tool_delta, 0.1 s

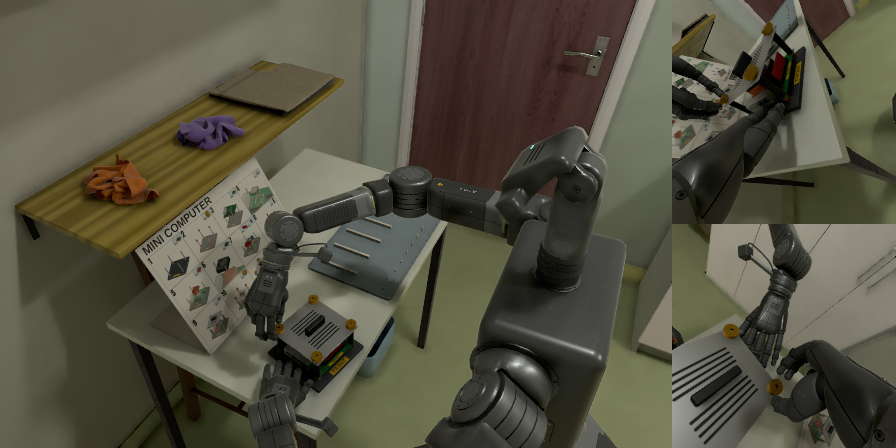R -133 889 725, 0 100 0, -35 0 -94, 30, tips 12 24 124, 24 69 125, 6 69 125, -10 40 66, -21 39 60. L -112 1000 587, -18 98 10, -15 7 -99, 30, tips 55 -104 74, 27 -143 97, 4 -153 102, -18 -145 97, -40 -123 85. Base. Camera 990, 0 64 77, 100 0 0

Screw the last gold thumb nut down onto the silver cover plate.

R505495500500500500502t503499500i500500500m500500500r500500500l500500500 L504507512491501502485i502510510m502513513r500500500l500501500 B500500500
